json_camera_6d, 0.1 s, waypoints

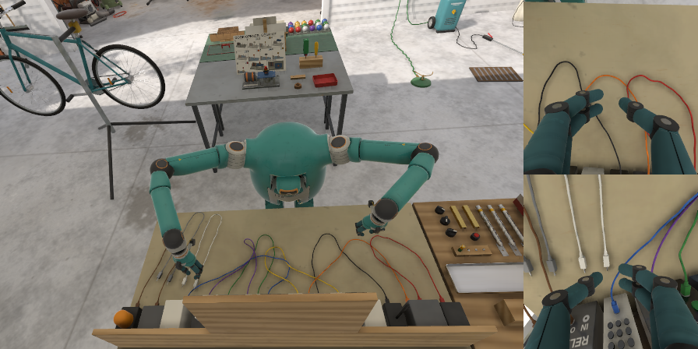R -285 405 1151, 13 75 65, 96 8 -27, 22, tips 0 -20 146, 12 19 147, -12 19 146. L 430 232 1146, 5 49 87, 100 -2 -5, 22, tips 0 20 146, 12 -18 147, -12 -19 146. Base. Camera 2038, -10 -67 -74
{"right": {"position": [-0.285, 0.405, 1.151], "rotation": [0.256, -0.657, 0.709, 0.958, 0.077, -0.275], "gripper": 0.022, "thumb": [0.000, -0.020, 0.146], "index": [0.012, 0.019, 0.147], "middle": [-0.012, 0.019, 0.146]}, "left": {"position": [0.430, 0.232, 1.146], "rotation": [0.008, -0.871, 0.491, 0.999, -0.018, -0.048], "gripper": 0.022, "thumb": [0.000, 0.020, 0.146], "index": [0.012, -0.018, 0.147], "middle": [-0.012, -0.019, 0.146]}, "base": [0.000, 0.000, 0.000]}

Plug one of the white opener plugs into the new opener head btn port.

{"right": {"position": [-0.285, 0.405, 1.151], "rotation": [0.256, -0.657, 0.709, 0.959, 0.077, -0.274], "gripper": 0.021, "thumb": [0.000, -0.019, 0.146], "index": [0.012, 0.018, 0.147], "middle": [-0.012, 0.018, 0.146]}, "left": {"position": [0.431, 0.232, 1.145], "rotation": [0.007, -0.869, 0.494, 0.999, -0.019, -0.048], "gripper": 0.022, "thumb": [0.000, 0.020, 0.146], "index": [0.012, -0.018, 0.147], "middle": [-0.012, -0.018, 0.147]}, "base": [0.000, 0.001, 0.000]}
